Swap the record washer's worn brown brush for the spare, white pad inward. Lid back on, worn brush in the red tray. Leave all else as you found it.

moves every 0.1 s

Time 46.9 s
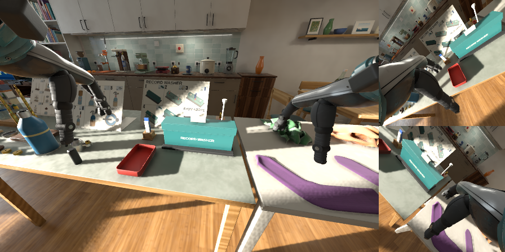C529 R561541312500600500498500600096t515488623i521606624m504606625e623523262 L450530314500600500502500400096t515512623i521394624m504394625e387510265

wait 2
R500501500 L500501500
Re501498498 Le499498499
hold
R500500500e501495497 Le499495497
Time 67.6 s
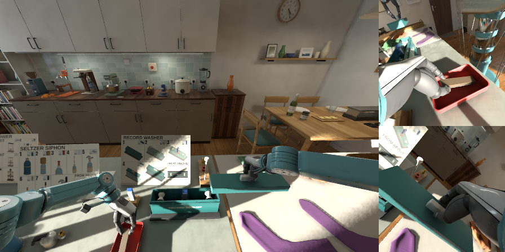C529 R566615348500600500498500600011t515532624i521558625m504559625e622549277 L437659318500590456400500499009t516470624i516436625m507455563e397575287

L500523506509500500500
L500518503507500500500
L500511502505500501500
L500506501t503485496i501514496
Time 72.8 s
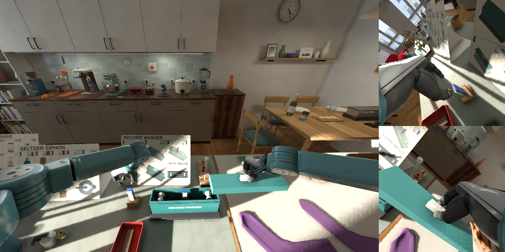C529 R566615348500600500498500600011t515532624i521558625m504559626e621549277 L428630354501600500600499501024t516480624i515426625m507457574e410564299

Rt503516495i500490497 L500509501
L500504500
hold
hold
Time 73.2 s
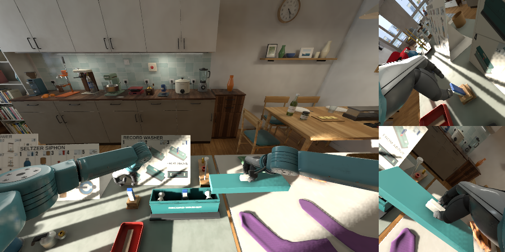C529 R566615348500600500498500600011t516533624i521558626m504559625e622549277 L428633354500600500600500504024t516480624i515426625m507457574e411565299

L500508500t500499500i500501500
L500516500500501500500t500495499i500506499m500500499
L501522500t500498500i500502500m500500501
L500522501t500496500i500504500m499500500
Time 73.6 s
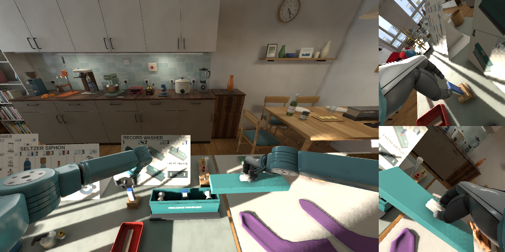C529 R566615348500600500498500600011t516533624i522558626m504559626e622549277 L428638354500600500600500503019t516477624i515430625m507457573e413568299

L500518500t500491499i501508499m500500498
L500511500t500499500i500502500m500499500
L500506500t499503500i499497500m500500501
Li499495501
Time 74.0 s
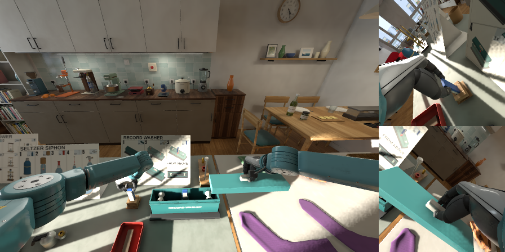C529 R566615348500600500498500600011t516533624i522558626m504559626e622549277 L428644354500600500600500503015t515475624i516432625m506456573e415571299

hold
Li500499500
Lt500497501i500503500
Lt500495501i500506500
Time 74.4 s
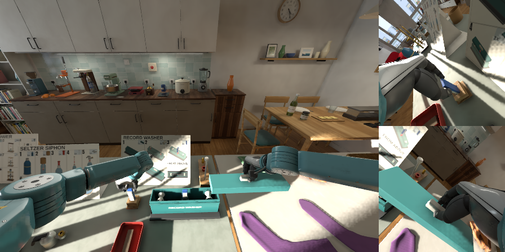C529 R566615348500600500498500600011t516533624i522558626m504559626e622549277 L428644354500600500600500503018t515477624i515430626m506457574e415571298

Lt500495500i500505500
Lt500494500i500506500
Lt500494500i500506500
Li500506500
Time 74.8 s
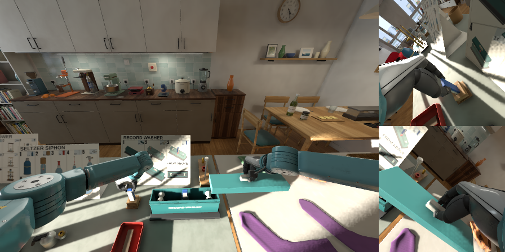C529 R566615348500600500498500600011t516533624i522558626m504559626e622549277 L428644354500600500600500503010t515472625i515436626m506457574e415571298

Lt500497499i500504499
Lt501491497i502510497m500500498
Lt502485495i503515495m500500497
Lt502484495i503515495
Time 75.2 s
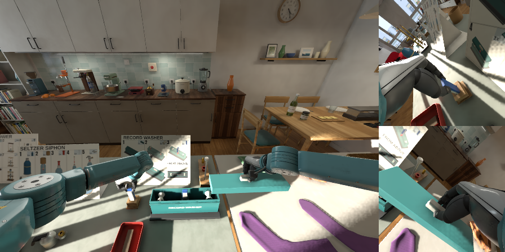C529 R566615348500600500498500600011t516533624i522558626m504559626e622549277 L428644354500600500600500503009t515471624i516437626m506457572e415571298

L500498500t501483495i502517494m500500497
L500492500m500500497
L500483500m500500497
L501472500500501500500m500500497e491484502
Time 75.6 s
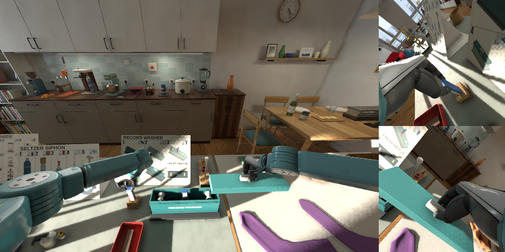C529 R566615348500600500498500600011t516533624i522558626m504559626e622549277 L428639354500600500600500502009t515471624i515437626m506457569e414570299

L502465499500503500500e489479502
L510465499500514500500t502483495m500500497
L519468497500525500500
L524472496499531500500m500500497
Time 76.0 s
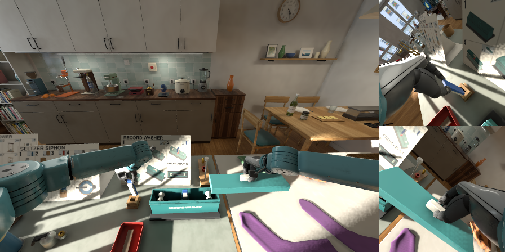C529 R566615348500600500498500600011t516533624i522558626m504559626e622549277 L434625353500600500597500478009t515471624i515438626m506456566e408562299

Rt501515495i499489495 L525475497499533500500
L525478497500534500500
L526481496500534500500m500499498e489484496
L526484496500534500500e490485496
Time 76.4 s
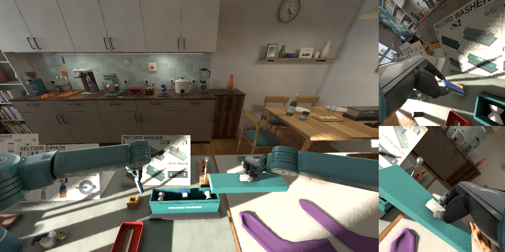C529 R566615348500600500498500600011t515533624i521558625m504559626e622549277 L445616352499600500575501434009t515471624i515438626m507456563e403555297

L525487497500534500500e491488496
L525491497499534499500e489492494
L525493497499533499500e491494495
L526495496500533499500e492495495
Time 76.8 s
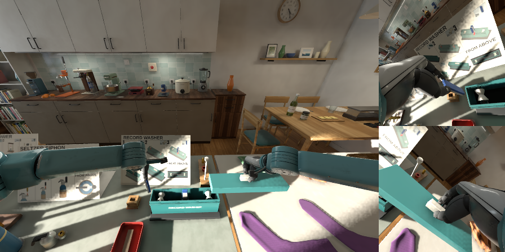C529 R566615348500600500498500600011t515533624i521558625m504559625e622549277 L455612350499600500534500406009t515471624i515438626m507455563e399551295

L526496496500534500500e492496495
L525496497500534500500e494496496
L525497497500534499500e494496496
L526496496500534499500e497496498
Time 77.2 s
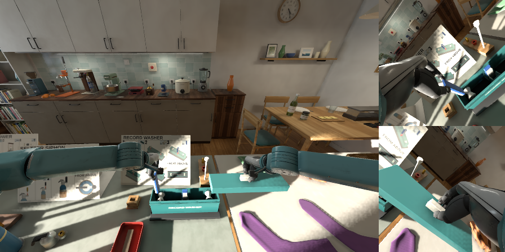C529 R566615348500600500498500600011t515533624i521558625m504559625e622549277 L466611349499600500485500401009t515471624i515438626m507455563e397550294

L526496496500534499500e500496500
L525497497500534499500e503496502
L525497497500533500500
L525497497500533500500
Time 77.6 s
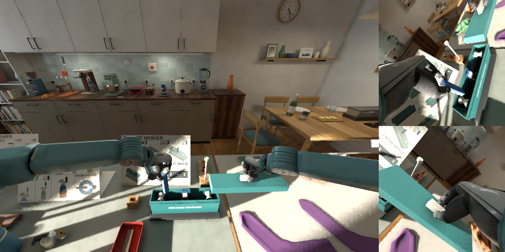C529 R566615348500600500498500600011t515533624i521558625m504559625e622549277 L477610347499600500440500420009t515471624i515438626m507455563e398548295

L526498497500534500500
L525499497500534499500
L526499496500535499500
L525499496500535500500
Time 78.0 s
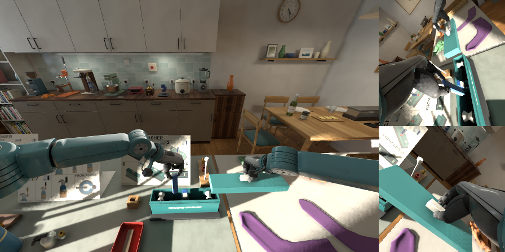C529 R566615348500600500498500600011t515533624i521558625m504559625e622549278 L488609345500600500409500458009t515471624i515438626m507455563e404549298

L525500496500534500500
L522502497500529500500
L518505497500523500500
L510507498500514500500
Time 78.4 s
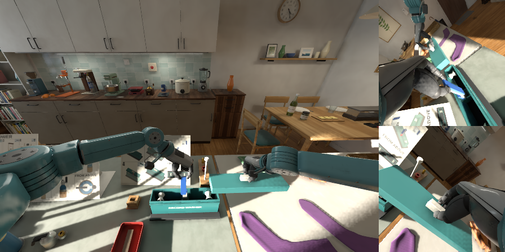C529 R566615348500600500498500600011t515533624i521558625m504559625e621549277 L496610344500600500400500496009t515471624i515438626m507455563e415554303

Ri499490497m501494497 L504508499500506500500
L500505500
L500501500501500500500
L500500500
